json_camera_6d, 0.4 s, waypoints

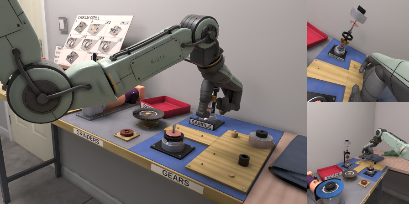R 176 43 674, -5 95 29, 81 -13 57, 28, tips 22 24 129, 22 89 131, 8 52 89, -13 48 80. Base. Camera 324, 5 -95 -30
{"arm": {"position": [0.176, 0.043, 0.674], "rotation": [-0.577, -0.270, 0.771, 0.815, -0.127, 0.565], "gripper": 0.028, "thumb": [0.022, 0.024, 0.129], "index": [0.022, 0.089, 0.131], "middle": [0.008, 0.052, 0.089], "ring": [-0.013, 0.048, 0.080]}, "base": [0.000, 0.000, 0.000]}

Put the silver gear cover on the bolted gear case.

{"arm": {"position": [0.336, 0.058, 0.698], "rotation": [-0.886, -0.176, 0.428, 0.461, -0.246, 0.853], "gripper": 0.028, "thumb": [0.022, 0.024, 0.129], "index": [0.022, 0.088, 0.131], "middle": [0.008, 0.052, 0.089], "ring": [-0.014, 0.048, 0.079]}, "base": [0.000, 0.000, 0.000]}
